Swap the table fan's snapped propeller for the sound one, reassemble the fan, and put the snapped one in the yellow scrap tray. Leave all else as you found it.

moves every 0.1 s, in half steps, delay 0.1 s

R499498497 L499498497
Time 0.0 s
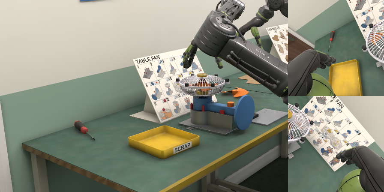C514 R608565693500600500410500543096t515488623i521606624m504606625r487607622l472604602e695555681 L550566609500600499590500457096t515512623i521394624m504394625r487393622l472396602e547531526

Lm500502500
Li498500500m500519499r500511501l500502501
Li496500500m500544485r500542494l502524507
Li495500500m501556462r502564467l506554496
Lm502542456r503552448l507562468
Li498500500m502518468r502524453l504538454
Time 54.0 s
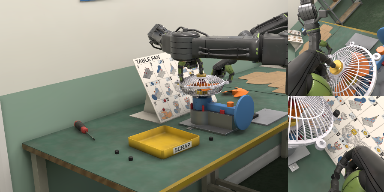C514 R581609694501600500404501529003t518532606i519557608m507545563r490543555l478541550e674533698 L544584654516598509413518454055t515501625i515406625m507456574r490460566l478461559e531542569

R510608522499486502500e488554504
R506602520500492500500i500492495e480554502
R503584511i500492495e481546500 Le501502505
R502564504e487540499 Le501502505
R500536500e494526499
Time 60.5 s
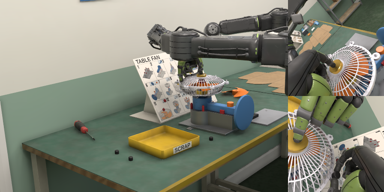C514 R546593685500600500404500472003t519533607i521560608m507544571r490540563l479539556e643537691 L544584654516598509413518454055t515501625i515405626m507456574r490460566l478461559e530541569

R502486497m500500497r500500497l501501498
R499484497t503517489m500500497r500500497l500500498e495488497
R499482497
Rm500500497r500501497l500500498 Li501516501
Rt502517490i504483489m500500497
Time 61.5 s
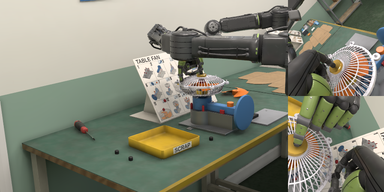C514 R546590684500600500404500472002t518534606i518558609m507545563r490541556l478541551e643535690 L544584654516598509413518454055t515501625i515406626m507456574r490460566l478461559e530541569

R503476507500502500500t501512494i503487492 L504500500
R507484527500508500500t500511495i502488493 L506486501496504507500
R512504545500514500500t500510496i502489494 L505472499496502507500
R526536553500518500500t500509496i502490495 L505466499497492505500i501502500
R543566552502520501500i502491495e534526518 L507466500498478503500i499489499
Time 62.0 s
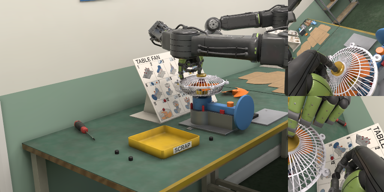C514 R548589692500600499402500479002t518534607i518558609m507545563r490543556l478541551e647535692 L545580655513599506412514455048t515501625i516421627m507456574r490460566l478461559e531538570

R556586539502520501500t501508496e544530520 L509478501498460503500i499486499
R562596526500516500500t501507497e543530517 L512486500498446503500
R565598523500512500500i501492495 L510494499499450502500i499495499
R565596528500508500500 L507496500499460502500
R564592534500506500500i501492496 L506498501496468502500
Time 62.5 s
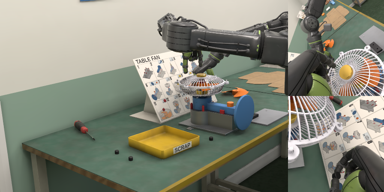C514 R563614702500600500400500494002t517534606i518558608m507545563r490543556l478541551e660544697 L546576655507599508436511424055t515501625i515407625m507456574r490460566l478461559e528532559

R560590536 L510496503496468502500i500499500
R543578526t501507497 L516498508496458502500e508454491
R522566511 L523502509496446502500
R508542502 L530502511493440503500
R501520498e490510497 L534500514490442501500
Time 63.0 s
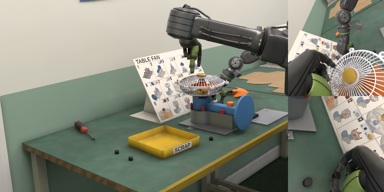C514 R575636709500600500400500496002t517534606i518558608m507545563r490543556l478541551e665556697 L550577657501600505472505404055t515501625i515405625m507456574r490460566l478461559e531518558

R499506497 L530498511491454499500
R501502498 L521498508496468500500
R501502498 L510500503e519474519
L503500499500494500500e508490507
Le501500503
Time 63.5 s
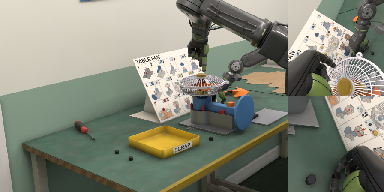C514 R574637709499600500400499496002t517534606i518557608m507545563r490543556l478541551e664556697 L555577660500600500502500400055t515501625i515405625m507456574r490460566l478461559e538506564

hold
hold
Lt500501500i501498500m499500505
Lt500505500i504495500m499497522
Lt500509499i506491499m498475542
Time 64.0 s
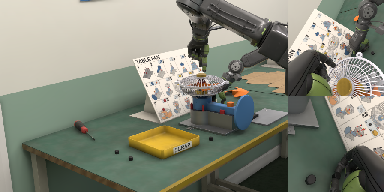C514 R574637709499600500400499496002t517534606i518557607m507545563r490543556l478541551e664556697 L556577660500600500503500400058t515502625i516403625m506457581r490460566l478461559e538506564

Lt500510499i507491499m500451544
Li505494499m500442528
Lm502463509
Ri501494497 Lm501480501
Lm501493500
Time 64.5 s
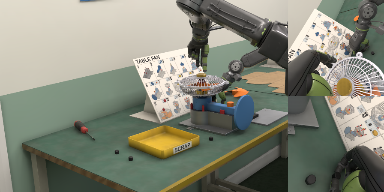C514 R574637709499600500400499496002t517534606i518557607m507545563r490543556l478541551e664556697 L556577660500600500503500400096t515512623i523396625m506397625r490460566l478461559e538506564

hold
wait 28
Rt501506497i501496499 Lt500492502i500504501m500505500
R501500498t500502499i500498500 L499498497500502500500t500483502i500512501m500512500
R501498498t500499500i500501500
R502496497t500497500i500503500 Lt500489500i501506499m500511500
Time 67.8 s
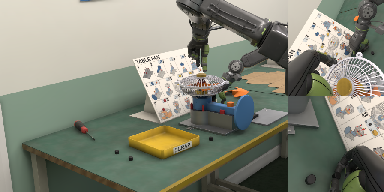C514 R574637709500600500400500496002t517534606i518558608m507545563r490543556l478541551e664556697 L555577660500600500502500400083t515501625i523405627m506402626r490460566l478461559e538507563

R502480497t500495500i500505500 Lt500491500i501506499m500511500
R504460498500502500500t499485500i498517499m500499505r500499502l500498502 Lt500497500i500509500m500511500
R522440499500508500500t497485500i497517499m500499506r500498506l500498505 Lt500495500i500510500m500505500
R544428501500516500500t499490501i498512500m500500507r500499505l501498505 Li500503500m500505500
R559420503500522500500t500497500m500500506r500499503l500500503 Li500502500
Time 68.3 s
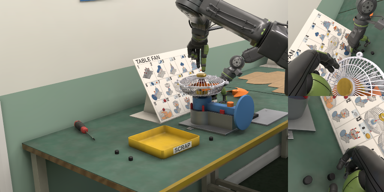C514 R578628710500600500400500500025t516519607i516575607m507544568r490541560l478539554e672548699 L555577660500600500502500400060t515490625i524417626m506415626r490460566l478461559e538507563

R568416504501526498500m500500505r500498504l500500502e570432500 Lt500501500m500501500
R567418505501524498500l500500502 Lt501489499i500507499m500505499r500500499l501500499
R561424504498518499500l501499502 Lt500499500i500501500m500501500r500500501l501500500
R546442502498510499500m500500501r500500502l501500502 Lt501488498i500505499m500507498r500500499l500500499
R529460502499506497500 Lt500504500i500497500m500499500r500500501l500500501
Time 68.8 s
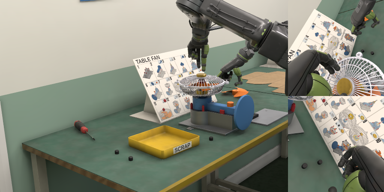C514 R595607711499600500402499520028t516517607i516577608m507544573r490539564l479539558e691536698 L555577660500600500502500400049t515484624i524421626m506420625r490460566l479461559e538507563

R514480499r500501501 L499498497m500498500
Rl500500501
R499498497500500500500
hold
hold
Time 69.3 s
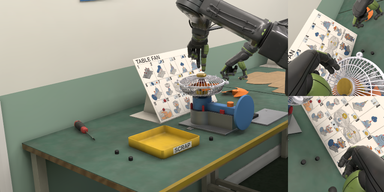C514 R597604712500600500402500522028t516517607i516577608m507544574r490540566l479539560e693535697 L555577660500600500502500400054t515487624i524419625m506419625r490460566l479461560e538507563

hold
R500496496 L500498496
L501498494
R500496496
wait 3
Rt500498504i500503506m499500505
Rt501491512i501512514m499504522
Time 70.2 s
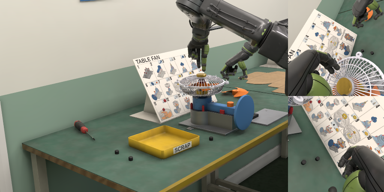C514 R597604712500600500402500522028t516517607i516577608m507544574r490540566l479539560e694535697 L556577659500600500502500400054t515487624i524419625m506419625r490460566l479461560e538507563

Rt501481516i503522516m498525542
Rt498475512i505523510m499549544
Rt499481505i505512503m499550528
Rt499489500i505506500m502541509
Rt499496499
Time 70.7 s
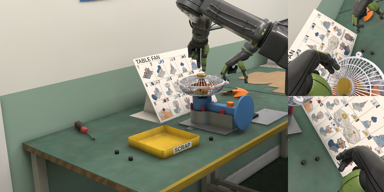C514 R597604712500600500402500522091t516491624i521603625m504592625r490540566l479539560e694535697 L556577659500600500502500400054t515487624i524419625m506419625r490460566l479461560e538507563

hold
Rm501503500
hold
hold
L497514493t500495500i500505500m500504500
L494528491m500505500
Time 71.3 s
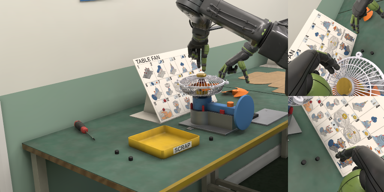C514 R597604712500600500402500522096t515488623i523606624m506606626r490540566l479539560e694535697 L556577659500600500502500400054t515487624i524419625m506419625r490460566l479461560e538507563

L494528494t500495500i500505500
L498520496t500496500i500505500m500505500e499504509
L500510496t500496500i500505500m500505500
Lt500496500i500505500
Lt500496500i500505500m500505500
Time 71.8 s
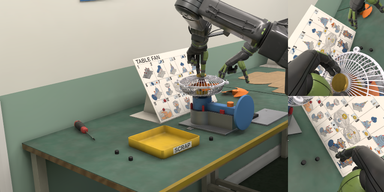C514 R597604712500600500402500522096t515488623i523606624m506606626r490540566l479539560e693535697 L555583659500600500502500400039t515480624i524427625m506427625r490460566l479461560e537509564

Lt500496500i500501500m500499500
Lt500499500i500501500m500501500
Lt500493499i499504499m500503499r500500498l500500499
L499492497t501487497i499508498m500508498r500500497l500500497
L499486497t501484496i499510498m500509497l501500497
L499480497r500500497
L501476498t501483496i499510498m500509497r500500497l501499498
